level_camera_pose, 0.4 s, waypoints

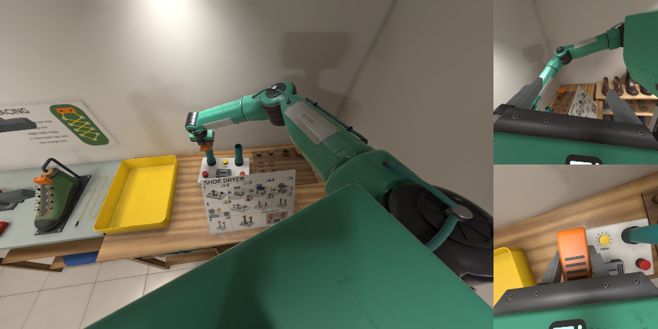R -212 627 627, 0 93 36, 100 1 -1, 41. L -351 196 166, 93 10 36, 30 37 -88, 110. Base. Head -27 52. Camera 858, 0 79 61, 100 0 0
R447657407500593536600501499041 L412549291593510536530537412110 B500500500 E500500

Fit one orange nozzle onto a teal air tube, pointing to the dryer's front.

R447657407500594535600500500055 L412549292593511536530537412110
